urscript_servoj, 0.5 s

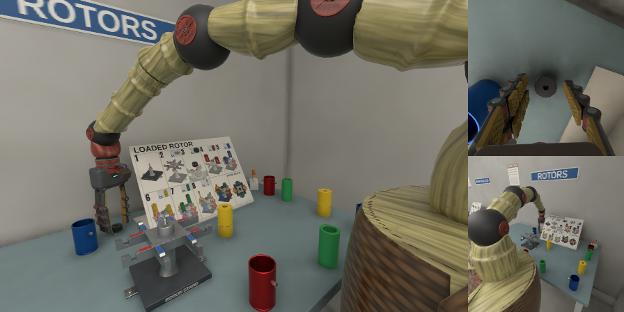R joints -38 68 9 44 0 58 -2, 671 506 35, 0 0 -100, 64 -77 0, 52. Torso joints 280. Base. Camera -45 396 349, 91 -38 -18, -39 -92 -2
servoj([-0.6669, 1.1910, 0.1610, 0.7732, 0.0014, 1.0079, -0.0292])
rq_move(155)
set_torso([0.280])
set_base([0.000, 0.000, 0.0000])

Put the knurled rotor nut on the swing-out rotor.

servoj([-0.6667, 1.2093, 0.1628, 0.7620, 0.0015, 0.9971, -0.0294])
set_base([0.000, 0.000, 0.0001])
